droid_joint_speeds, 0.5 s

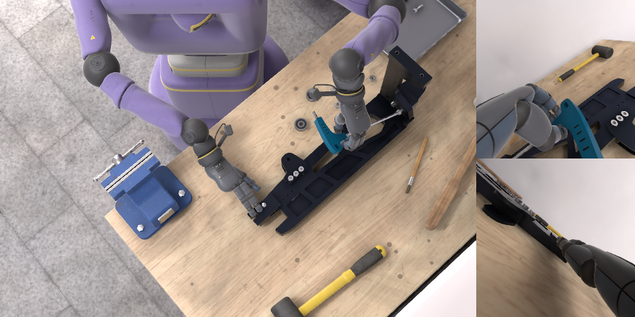R joints 92 -8 -93 55 -141 33 -126, 671 169 -12, 33 25 -91, 73 54 41, 26, tips 51 88 63, 26 130 85, 7 130 85. L joints 88 64 -48 99 64 -97 68, 575 417 146, 7 -26 -96, -79 -61 10, 11, tips 17 -25 105, 26 -51 106, 7 -51 106. Torso joints 241. Camera 1175 323 1672, -33 -9 -94, -4 100 -8

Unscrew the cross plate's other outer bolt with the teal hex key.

[0.00, 0.00, 0.00, 0.00, 0.00, 0.00, 0.00, 0.87, 0.000, 0.000, 0.000, 0.000, -0.002, 0.000, 0.000, -0.002, 0.000, 0.04, -0.19, -0.20, -0.14, -0.27, -0.20, -0.01, 1.00, 0.000, 0.000, 0.000, 0.000, 0.000, 0.000, 0.000, 0.000, 0.000, 0.000]
